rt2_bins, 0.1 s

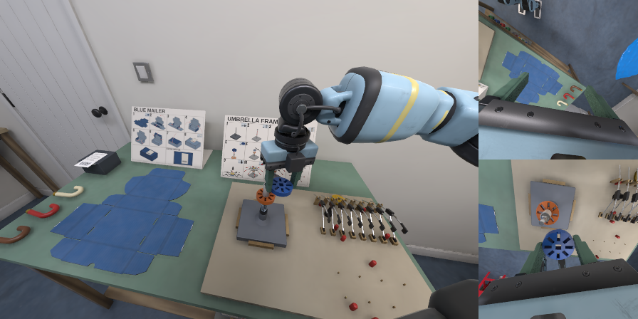R 450 -185 1067, -1 0 -100, -2 -100 0, 57. L 370 467 1290, 0 0 -100, 0 100 0, 110. Base. Head -12 36. Camera 186 -18 1359, 79 -17 -59, -21 -98 0

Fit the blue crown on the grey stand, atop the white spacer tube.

0 131 132 133 128 128 123 142 128 128 128 128 128 128 0 128 128 128 128 128
